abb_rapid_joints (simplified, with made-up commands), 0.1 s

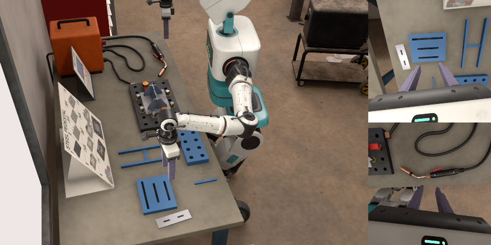R joints 119 78 -93 121 -71 108 46, 336 -350 178, 0 0 -100, -1 -100 0, 40. L joints 112 87 -95 81 89 -107 9, 365 601 132, 0 -1 -100, 27 -96 1, 60. Torso joints 312. Base. Camera 401 1652 1308, -6 -75 -66, -100 7 2
T_ROB_R: MoveAbsJ [119.0,77.8,-93.3,120.5,-71.1,108.2,46.1], v10, fine, tool0;
T_ROB_R: g_MoveTo 39.9;
T_ROB_L: MoveAbsJ [111.7,87.3,-95.4,80.6,89.0,-106.6,9.1], v10, fine, tool0;
T_ROB_L: g_MoveTo 60.1;
Set_torso [312.0];
Set_base [0.0,0.0,0.0];

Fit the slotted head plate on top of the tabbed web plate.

T_ROB_R: MoveAbsJ [119.0,77.7,-93.3,120.5,-71.2,108.2,46.2], v10, fine, tool0;
T_ROB_L: MoveAbsJ [110.6,85.9,-94.1,69.6,85.3,-105.9,-0.2], v500, fine, tool0;
